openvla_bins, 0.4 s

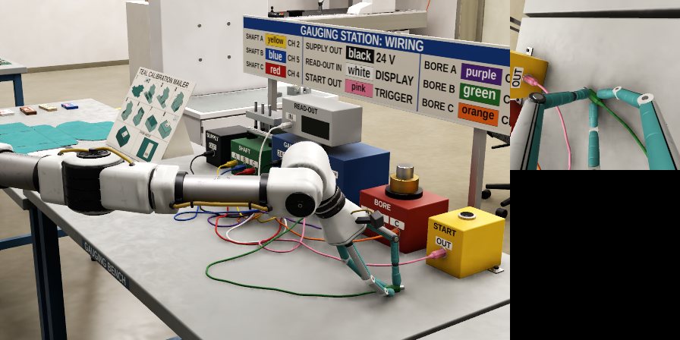R 244 213 1335, 55 73 39, -78 62 -7, 14, tips 0 -15 199, 10 4 199, -13 5 199. Base. Camera 1447, -1 -96 -28

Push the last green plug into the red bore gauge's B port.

129 107 122 128 128 128 0 128 128 128 127 127 128 130 127 127 128 128 128
